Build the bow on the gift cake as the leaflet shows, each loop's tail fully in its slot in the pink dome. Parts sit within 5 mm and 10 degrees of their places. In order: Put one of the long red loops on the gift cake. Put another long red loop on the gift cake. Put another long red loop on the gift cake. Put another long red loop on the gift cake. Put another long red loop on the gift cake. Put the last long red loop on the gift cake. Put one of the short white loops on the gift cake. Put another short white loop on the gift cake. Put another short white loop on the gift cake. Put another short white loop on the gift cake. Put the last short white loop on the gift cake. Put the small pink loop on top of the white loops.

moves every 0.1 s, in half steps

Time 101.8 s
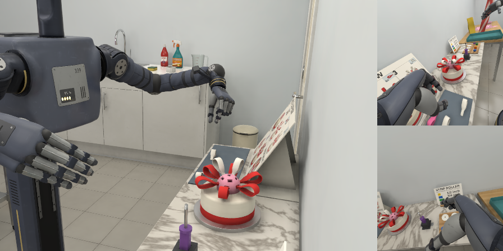C517 R448557387544564563582500443096t515488623i521606624m504606625r487607622l472604602e330529393 L525586553475590463448519583012t515473624i515433625m506457574r491460566l479461560e462568630

L505552594508440520500
R500500502 L505560594510438519500
L506568586510440517500
L508576578511440513500
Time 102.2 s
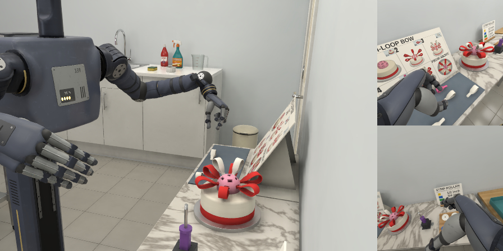C517 R448557387544564563582500443096t515488623i521606624m504606625r487607622l472604602e330529393 L526599572481589458415506552012t515473624i515433625m506457574r491460566l479461560e445577631

R500500498 L508578563512444509500
L505574550511450507500
L501576537509466504500e462516495
L502578527506482501500e475516492
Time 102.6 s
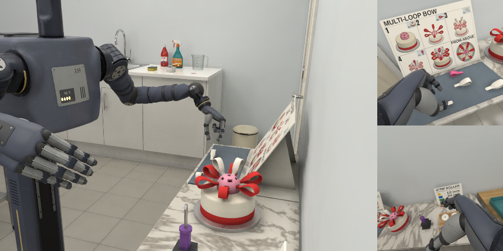C517 R448557387544564563582500443096t515488623i521606624m504606625r487607622l472604602e330529393 L528615583490591460403500524012t515473624i515433625m506457574r491460566l479461560e434581630

L504570517502492500500
L502554509
L500534502
hold
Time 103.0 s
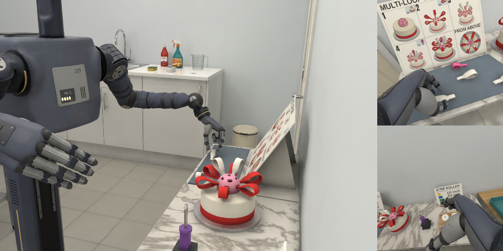C517 R448557387544564563582500443096t515488623i521606624m504606625r487607622l472604602e330529393 L528625584490591459402499522012t515473624i515433625m506457574r491460566l479461560e432584628

hold
hold
L501516502502500499500t500502500i500498500
L501532502
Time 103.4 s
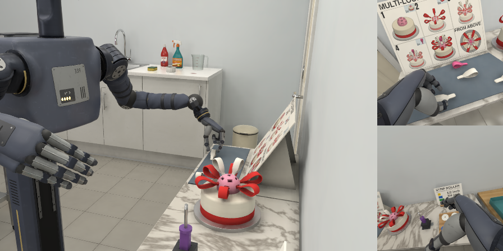C517 R448557387544564563582500443096t515488623i521606624m504606625r487607622l472604602e330529393 L528627585491591461402500522014t515473624i515432625m506457574r491460566l479461560e432585628

L502534500
L500526500
L500514500
hold
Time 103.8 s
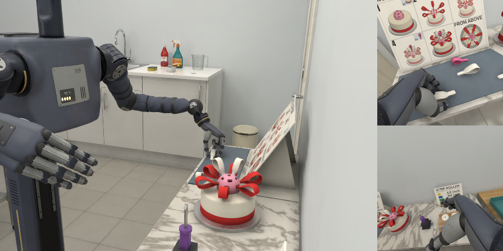C517 R448557387544564563582500443096t515488623i521606624m504606625r487607622l472604602e330529393 L528632585491591460402500522015t515475624i515431625m506457574r491460566l479461560e432586626

hold
Lt500495500i500503500
Lt500494500i500504500
Li500504500
Lt500495500i500504500
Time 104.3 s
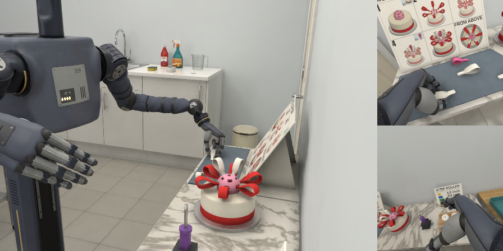C517 R448557387544564563582500443096t515488623i521606624m504606625r487607622l472604602e330529393 L528632585491591461402500522008t515469624i515435625m506457574r491460566l479461560e432586626

Lt500496500i500504500
Lt500496500i500504500
Lt500495500i500505500
Lt500499500i500505500
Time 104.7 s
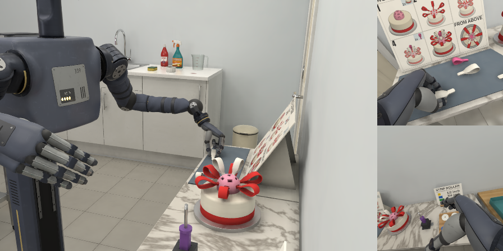C517 R448557387544564563582500443096t515488623i521606624m504606625r487607622l472604602e330529393 L528632585491591461402500522003t515466625i515439626m506457574r491460566l479461560e432586626

Lt500497499i500503499m500500499l500500499
Lt500496498m500500497r499500498l500500498
Lt501493498i501504498r499500497l500500497
L500492500i501505499m500500497
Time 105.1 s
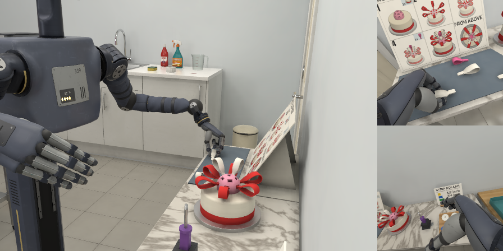C517 R448557387544564563582500443096t515488623i521606624m504606625r487607622l472604602e330529393 L528632585491591461402500522001t515464624i516440625m506456572r490460564l479461557e432586627

L500480500m500500498r500499498l500500498
L500468500
L500464500
L500468500
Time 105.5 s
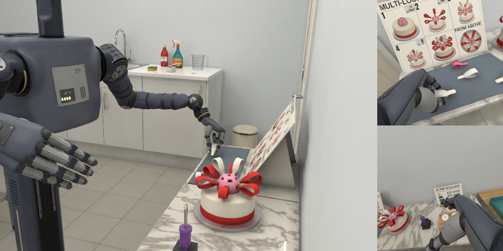C517 R448557387544564563582500443096t515488623i521606624m504606625r487607622l472604602e330529393 L528625585491591461402500522001t515464624i516440626m506456570r490459562l479461556e432585628

L498476500
L500486500
hold
hold
hold
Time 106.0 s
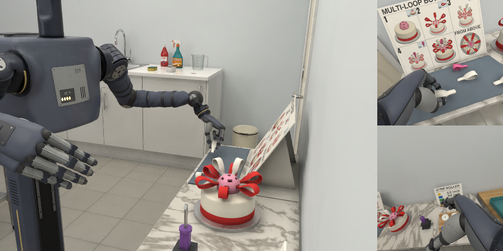C517 R448557387544564563582500443096t515488623i521606624m504606625r487607622l472604602e330529393 L528623585491591461402500522001t515464624i516440626m506456570r490459562l479461556e432584628

L503482495500502500500
L508462485498506500500
L520446468496514499500
L530438450496522499500
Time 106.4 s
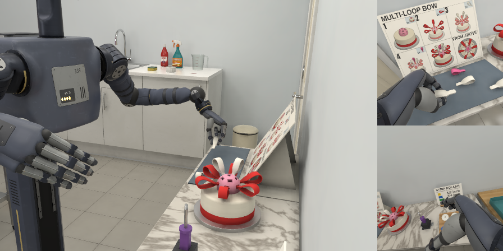C517 R448557387544564563582500443096t515488623i521606624m504606625r487607622l472604602e330529393 L530616581489591460404501527001t515464624i516440626m506456570r490459562l479461556e436582629

L539438431495528497500
L542442419495532495500e586464502
L542448411496534493500e594458495
L540452409494534492500e593458487
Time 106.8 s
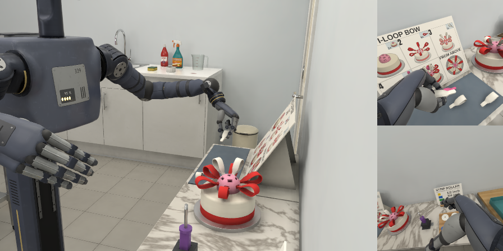C517 R448557387544564563582500443096t515488623i521606624m504606625r487607622l472604602e330529393 L538604565483590460412505548001t515464624i516440626m506456570r490459562l479461556e455574630

L538456408494536490500
L536460408496536489500
L531466411499534487500e578484459
L528472416499532485500e567518442
